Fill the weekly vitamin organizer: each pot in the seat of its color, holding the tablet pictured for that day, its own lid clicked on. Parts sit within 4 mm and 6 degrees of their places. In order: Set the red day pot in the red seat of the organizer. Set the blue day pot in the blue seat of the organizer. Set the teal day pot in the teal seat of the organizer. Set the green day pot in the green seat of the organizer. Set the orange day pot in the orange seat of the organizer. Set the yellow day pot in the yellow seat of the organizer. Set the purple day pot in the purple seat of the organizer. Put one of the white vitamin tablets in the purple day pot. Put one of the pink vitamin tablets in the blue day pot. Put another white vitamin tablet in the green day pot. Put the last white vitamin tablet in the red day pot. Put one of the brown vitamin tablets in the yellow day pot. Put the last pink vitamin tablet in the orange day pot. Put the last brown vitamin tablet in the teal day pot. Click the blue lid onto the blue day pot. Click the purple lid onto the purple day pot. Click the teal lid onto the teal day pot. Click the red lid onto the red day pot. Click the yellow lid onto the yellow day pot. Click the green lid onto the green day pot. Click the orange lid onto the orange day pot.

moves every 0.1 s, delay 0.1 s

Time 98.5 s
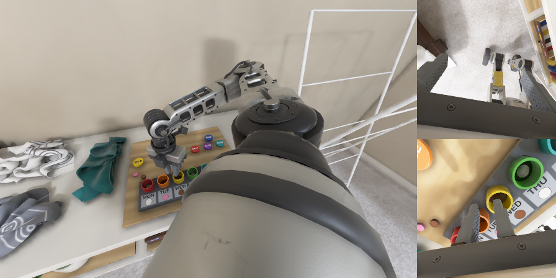C544 R464611322500600500594500467022e526538356 L397549200500600500540500592110e429491135 E434543

R500518499
R500509500
R500503500
hold
R502501499
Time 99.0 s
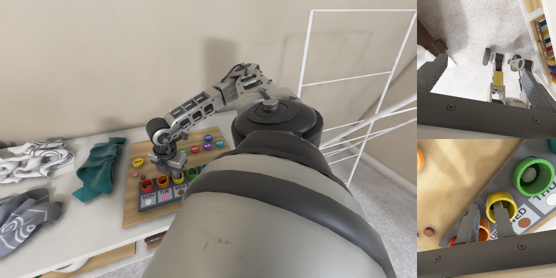C544 R464615322500600500594500467022e525539356 L397550200500600500540500592110e429491136 E434543

R504501498
R505501498
R505502498
hold
R502501499
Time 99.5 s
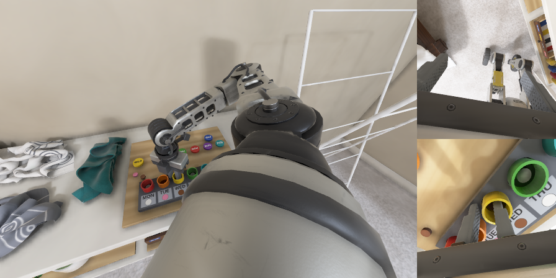C544 R466615321500600500594500467022e526539356 L397550200500600500540500592110e429491136 E434543

R501499500
R500494500
R499486500
R500480499498499501508
R506484496487499504500
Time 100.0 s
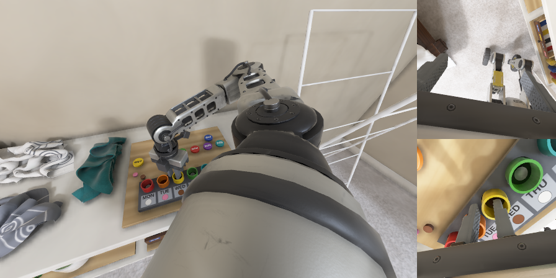C544 R466610321500600499594500467029e528538355 L397550200500600500540500592110e429491135 E434543

R510490493478500508500
R508495495483501507500
hold
hold
hold
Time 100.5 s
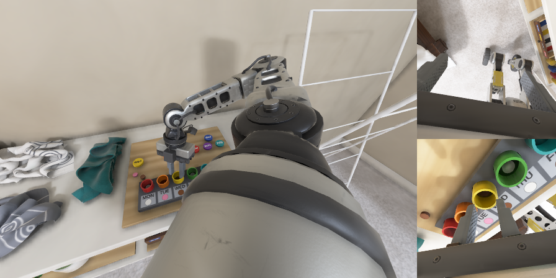C544 R469607319492597478594500467030e539534353 L397550200500600500540500592110e429491136 E434543

hold
hold
hold
R489496502499502500500
R476493503498504500500
R462495505498510500500
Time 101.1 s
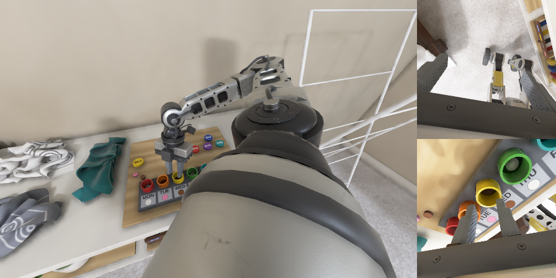C544 R462606320491597476593500463030e536535354 L397550200500600500540500592110e429491135 E434543

R452499506498516501500
R448503507497518502500e462507505
R448505507497518503500e463505503
R448507508497519503500
R450510507497518502500
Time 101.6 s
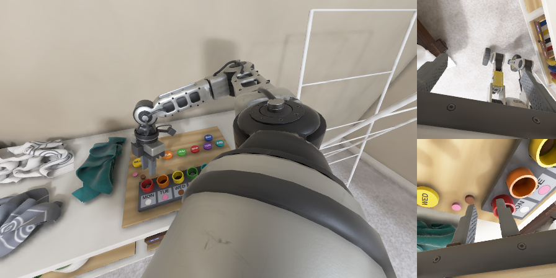C544 R438607323481595476578500437030e516539356 L397549200500600500540500592110e429491136 E434543

R459512506498515502500
R471513505499512502500
R485509503500507502500
hold
hold
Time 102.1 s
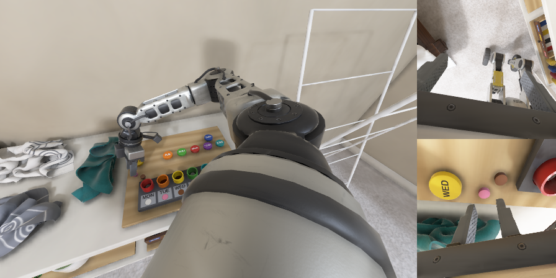C544 R424612325474594478565500424030e506542355 L397549200500600500540500592110e429490135 E434543

R501500500500500500500
R500502500
R500510500
R501518500
R501516500
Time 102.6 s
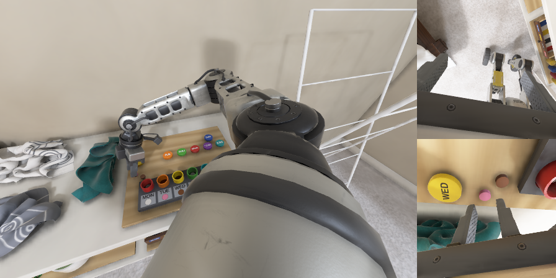C544 R424616325474594478565500424030e506544354 L397549200500600500540500592110e429491136 E434543

R500508500
hold
hold
R500500500500500500484
hold
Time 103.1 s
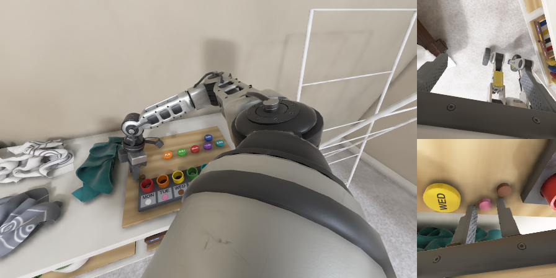C544 R424618325474594478565500424028e505545354 L397549200500600500540500592110e429491135 E434543

hold
hold
R500498500
R503489499500500500496
R508480497
R518476494
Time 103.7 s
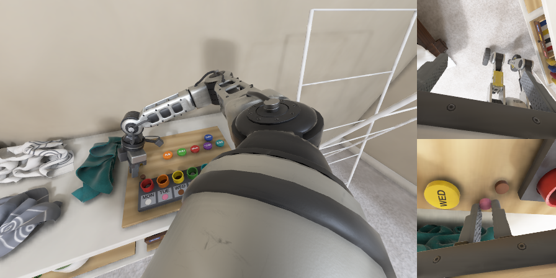C544 R426614325474594478565500424016e507543355 L397549200500600500540500592110e429491135 E434543

R529476491
R536481488
R540488487
R541495486
R540500486
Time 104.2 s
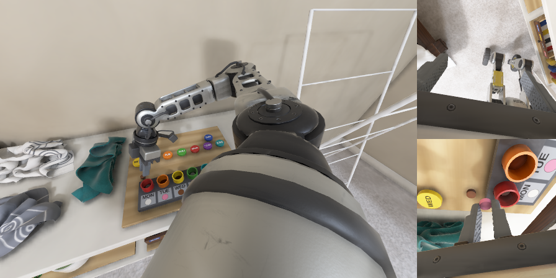C544 R445605319474594478565500424016e525538356 L397549200500600500540500592110e429491136 E434543

R533506488
R524510492
R513508496
hold
hold
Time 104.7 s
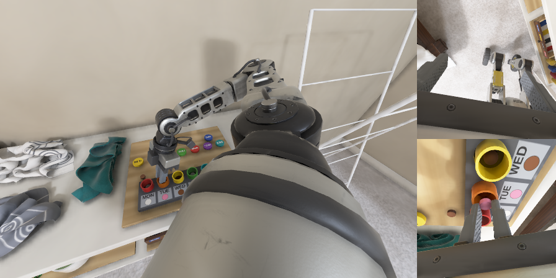C544 R455608315474594478565500424016e533537354 L397549200500600500540500592110e429491135 E434543

hold
R500501500
R500503501500500500513
hold
hold
hold
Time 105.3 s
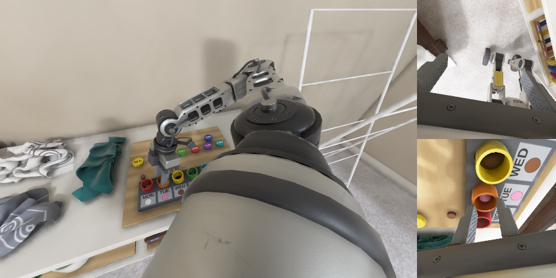C544 R455609315474594478565500424029e533537354 L397549200500600500540500592110e429491135 E434543

hold
hold
hold
hold
R493494502500496500500
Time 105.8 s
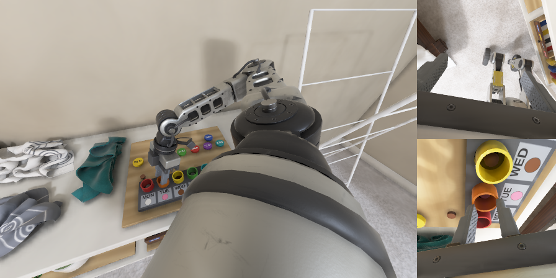C544 R455609315475594478566500425029e533537354 L397549200500600500540500592110e429491135 E434543

R484489505501491499500
R473490509502480499500e469500505
R465495511503469498500e456503505
R462502512503463498500
R465509512503463498500
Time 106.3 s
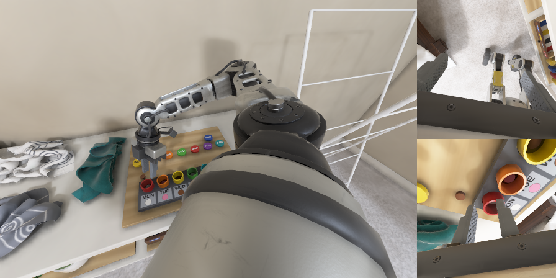C544 R441606320488595473590500457029e515539356 L397549200500600500540500592110e429491135 E434543

R475515509503468499500
R485518506503476500500
R494513503502486501500
hold
hold
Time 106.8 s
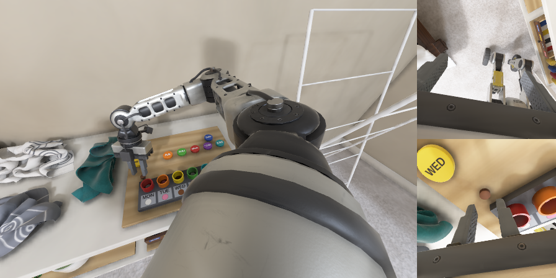C544 R433612323498596474600500493029e503542354 L397549200500600500540500592110e429491135 E434543

R500500500
R500502500
R500510500
R500518500
R500516500
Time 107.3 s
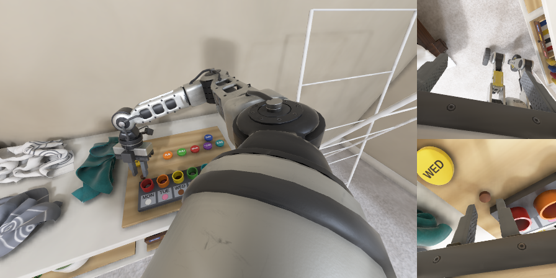C544 R433616323498596474600500493029e502544354 L397549200500600500540500592110e429491135 E434543

R500508500
hold
hold
R500500500501500500484
hold
hold
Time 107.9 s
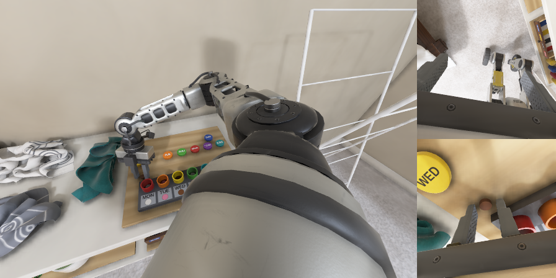C544 R434618323498597475600500493017e502544353 L397549200500600500540500592110e429491135 E434543

hold
R500498500
R506490501500500500496
R514481501
R528477502
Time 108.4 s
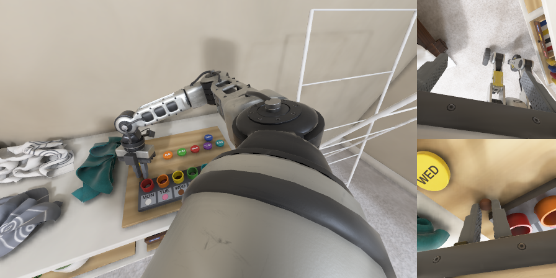C544 R436614323498597475600500493017e505543354 L397549200500600500540500592110e429491135 E434543

R540479503
R547484503
R549489503
R549493503
R549495504
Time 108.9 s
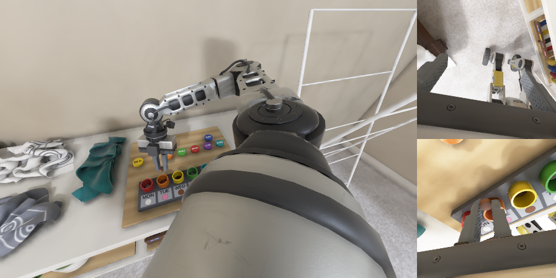C544 R460606325498597475600501492017e530536355 L397549200500600500540500592110e429491135 E434543

R550497504
R551499503
R550501503
R548504504
R540507503e535490479
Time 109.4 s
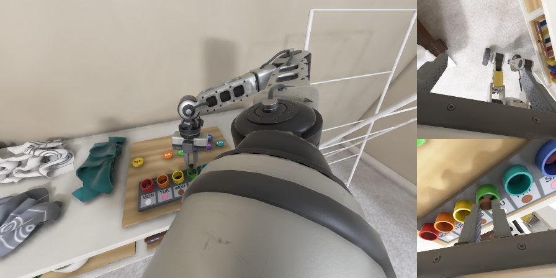C544 R486606327498597475600500493017e555528346 L397549200500600500540500592110e429491135 E434543

R530509502e524493484
R516506501
hold
hold
hold
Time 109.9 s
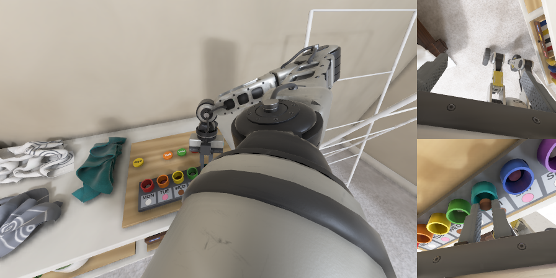C544 R495609327498597475600500493017e562526342 L397550200500600500540500592110e429491135 E434543

R499501501
R499503501500500500513
hold
hold
hold
hold
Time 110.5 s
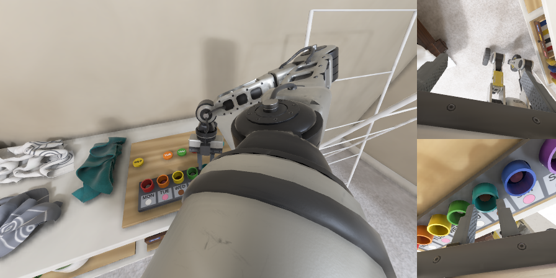C544 R494609328498597475600500493030e561527342 L397550200500600500540500592110e429491135 E434543

hold
hold
R502499503514500498470
R503497505526500497500
R501496503521500499500
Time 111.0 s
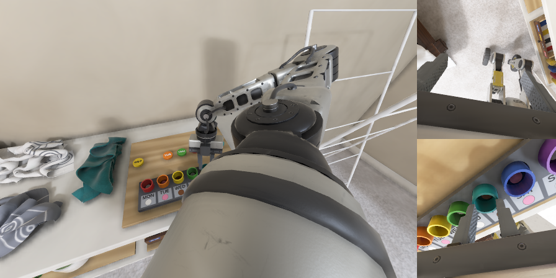C544 R495609328500599487600499493000e561526342 L397549200500600500540500592110e429491135 E434543

R500500501
R500512501
R500521500
R500518499
R500510499
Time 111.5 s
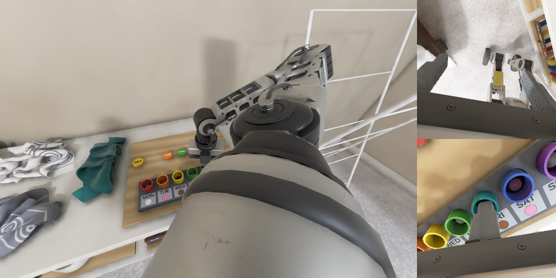C544 R495614329500600500600500493000e557527345 L397550200500600500540500592110e429491135 E434543

hold
hold
R499502500
R498502500
R497502500
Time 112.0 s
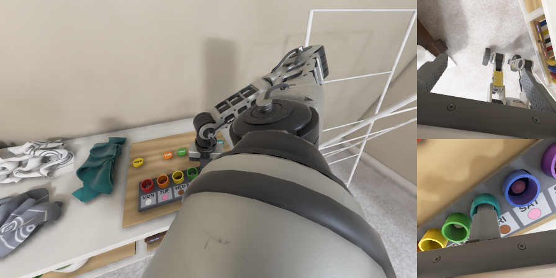C544 R495615329500600500600500493000e557527345 L397550200500600500540500592110e429491136 E434543

R498501500
R499499500
R500494500
R501483501
R501475500499500500500
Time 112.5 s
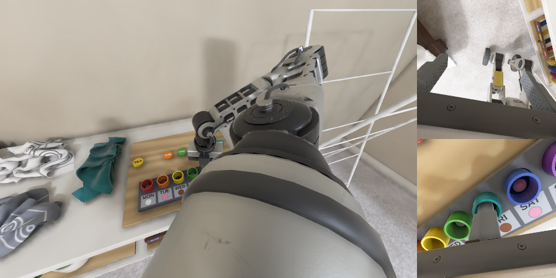C544 R495610329500600500600500493000e558527344 L397549200500600500540500592110e429491135 E434543

R501482499493500500500
R501494498487500501530e510500493
R500500498484500502500
R500500498485500501500
R499500499490500501500
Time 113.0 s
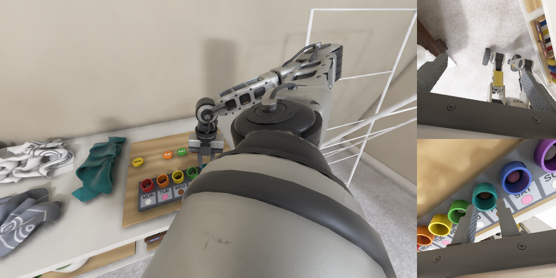C544 R495607328499598479600500493030e562526341 L397549200500600500540500592110e429490135 E434543

hold
hold
hold
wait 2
R501496513500503500500
R502493528500506500500
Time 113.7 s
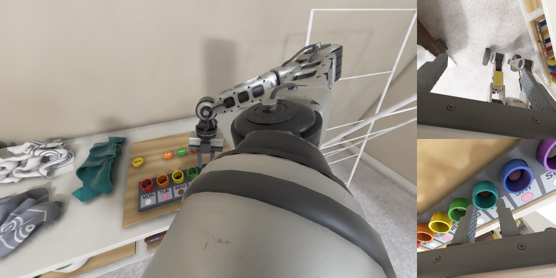C544 R495607328498597476600500492030e563526341 L397549200500600500540500592110e429490136 E434543

R502494543500513500500
R502498553500519500523
R502502558499522500500
R502505558499523500500e495506505
R502507558500523500500e492507507
